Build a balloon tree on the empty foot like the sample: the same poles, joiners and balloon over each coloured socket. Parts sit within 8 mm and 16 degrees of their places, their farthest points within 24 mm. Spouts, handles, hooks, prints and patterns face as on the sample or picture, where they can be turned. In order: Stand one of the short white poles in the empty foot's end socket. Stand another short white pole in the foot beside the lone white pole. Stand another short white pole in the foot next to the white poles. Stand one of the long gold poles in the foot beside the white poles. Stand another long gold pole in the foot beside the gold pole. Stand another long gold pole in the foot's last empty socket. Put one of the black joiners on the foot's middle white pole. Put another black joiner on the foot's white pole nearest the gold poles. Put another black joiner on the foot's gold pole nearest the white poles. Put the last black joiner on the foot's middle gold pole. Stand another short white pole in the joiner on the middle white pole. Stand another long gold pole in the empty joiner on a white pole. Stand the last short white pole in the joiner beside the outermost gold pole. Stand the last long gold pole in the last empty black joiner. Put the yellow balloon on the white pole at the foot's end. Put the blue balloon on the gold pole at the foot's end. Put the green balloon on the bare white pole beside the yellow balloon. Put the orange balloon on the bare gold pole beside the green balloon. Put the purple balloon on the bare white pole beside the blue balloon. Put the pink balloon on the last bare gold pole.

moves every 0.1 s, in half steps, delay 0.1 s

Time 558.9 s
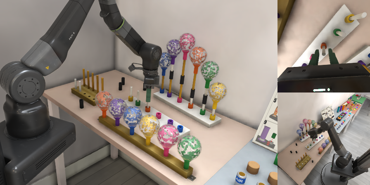C526 R519644530500600500508500600030e464516503

R448448528
R423464544
R409478553500500500504
R407482556
R405482557501500501508
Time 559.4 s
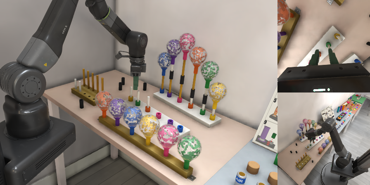C526 R503634539500600500508500600030e451508503

R404484556
R405486555
R405488555
R405490555
R405494552
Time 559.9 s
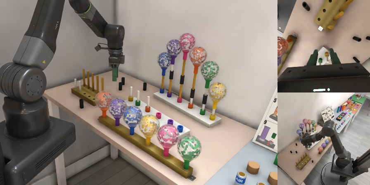C526 R475630557500600500508500600038e435504508

R419512540
R449536521
R476546508
R493542502
R499528499
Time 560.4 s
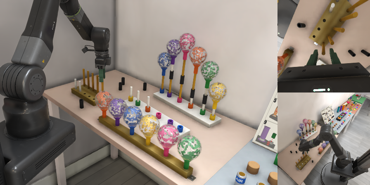C526 R460637565500600500508500600038e427506515

R500510497500500500500
hold
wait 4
R501500499
hold
hold
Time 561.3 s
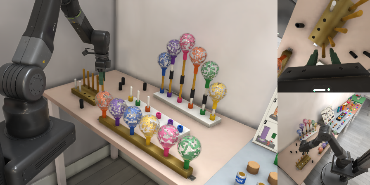C526 R460640564500600500508500600038e427508517

R500498497
hold
R500498497500500500462
hold
hold
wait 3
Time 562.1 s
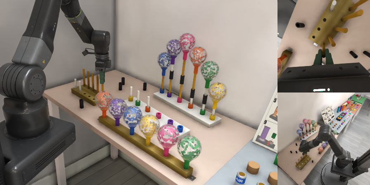C526 R460639564500600500508500600010e427508517

R500496500
R500484500
R500470497
R508456491
R520452481
R547462459
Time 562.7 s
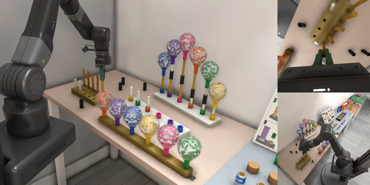C526 R460635564500600500508500600010e427505513

R572478441
R583486432
R584486430
R584488430
R583488432
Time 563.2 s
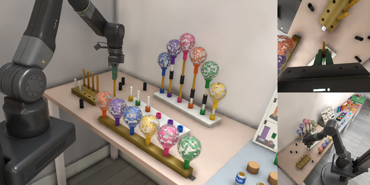C526 R479627549500600500508500600010e435501503

R583488432
R584488433
R586488434
R586488434
R587488439
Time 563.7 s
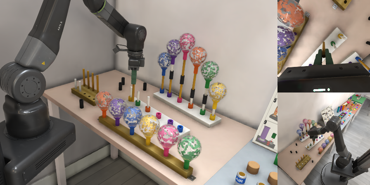C526 R503624530499600500508500600010e447501494

R589490446
R587492454
R577496462
R552504475
R528512487
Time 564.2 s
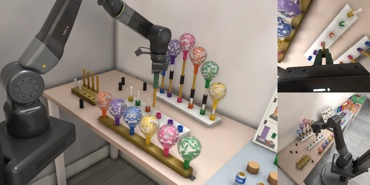C526 R527622517499600500508500600010e460506489

R510508495
hold
hold
hold
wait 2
R494498500
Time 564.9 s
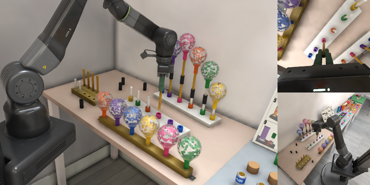C526 R531624515500600500508500600010e463508489

hold
hold
hold
R499512499
R499524499
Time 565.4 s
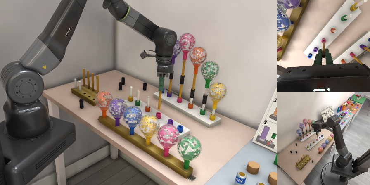C526 R531624515500600500508500600010e463508489

R499526499
R497518497
R496514499
R497514500
R497516500
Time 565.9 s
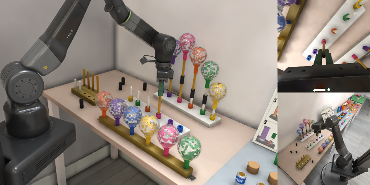C526 R531631515500600500508500600010e466510491

R497518500
R496524499
R496530499
R497532500
R499532499
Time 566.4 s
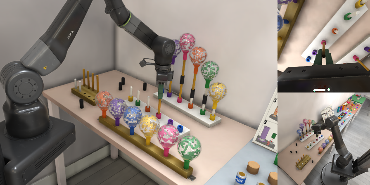C526 R531633515501600500508500600010e467512492

R497530500
R497526500
R497526500
R497528500
R497530500
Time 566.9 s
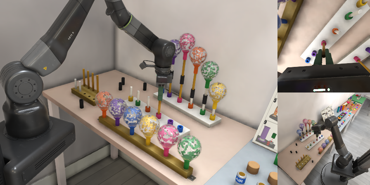C526 R531636515500600500508500600010e468513493

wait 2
R497522500
R497514500
R497506500
R497498500
R497496500
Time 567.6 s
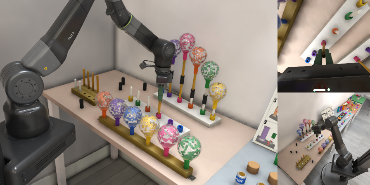C526 R531636515500600500508500600010e468513493

hold
hold
R497496500500500500520
hold
hold
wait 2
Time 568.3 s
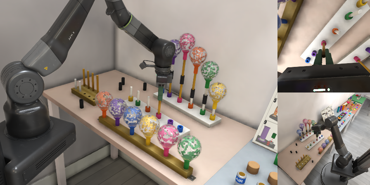C526 R531636515500600500508500600018e468513493

R497498497
R497490497
R499476499
R492460503
R478448510
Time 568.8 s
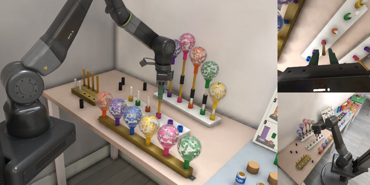C526 R531632515500600500508500600030e467511492

R456454525
R432474543
R418492555
R414498560
R414500560501502501503
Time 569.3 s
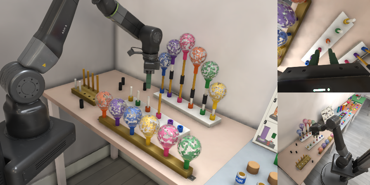C526 R515624526500600500508500600030e455504493

R414502560
R415504561500500500505
R414504563
R415502561
R417502560
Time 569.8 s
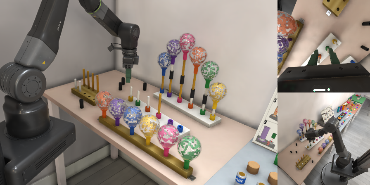C526 R492625543500600500509500600035e442502500

R417504560501500501503
R415504561
R415504561
R415506561
R415508558
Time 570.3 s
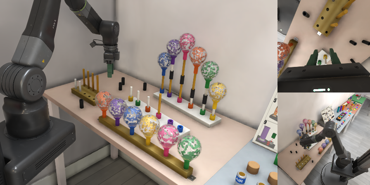C526 R469627560500600500509500600038e431502507

R417512557
R434526543
R463544523
R486548506
R497540500501498501500
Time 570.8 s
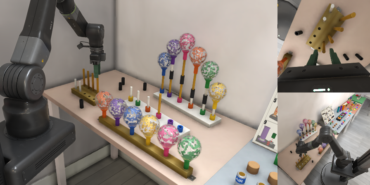C526 R452633572500600500509500600038e422507516

R500524497
hold
R500500497
hold
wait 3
R503500497
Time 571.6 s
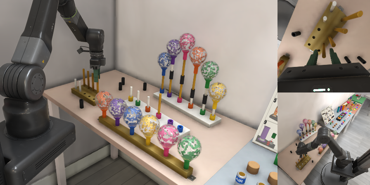C526 R452639572500600500508500600038e423509520

hold
hold
hold
R499498499500500500462
hold
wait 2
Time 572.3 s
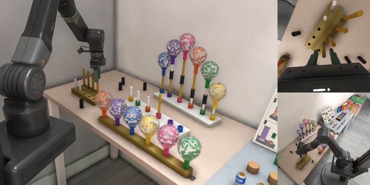C526 R452639572500600500508500600027e423510520

hold
hold
R501490499
R501478499
R504464496
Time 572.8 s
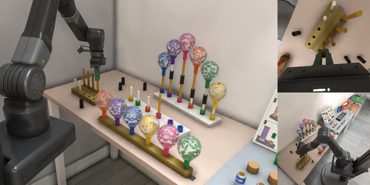C526 R452638572500600500508500600010e423509520

R508452491
R527454473
R553470450
R570484434
R577490429
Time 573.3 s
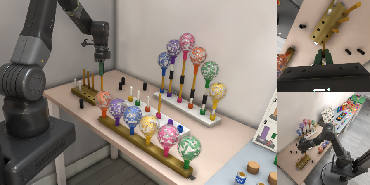C526 R461628564499600500508500600010e425503511

R577490429
R575492428499500499500
R577492429
R577490429
R574490429
